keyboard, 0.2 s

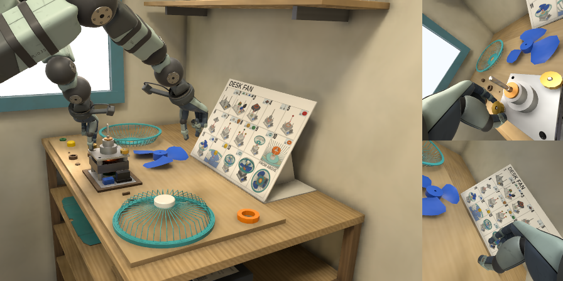R -40 305 1033, 0 100 0, 67 0 74, 17, tips 12 19 104, 13 60 106, 5 37 62, -9 34 55. L -330 366 1099, 0 100 -1, 9 -1 -100, 13, tips 13 -21 104, 13 -57 105, 5 -37 54, -8 -34 49. Base. Camera 469, 1 30 96, 100 -4 0

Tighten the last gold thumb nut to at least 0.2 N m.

R> x1 L> r1 s1 q21 x2 thumb 0 -2 0 middle 0 0 7 ring 0 0 7
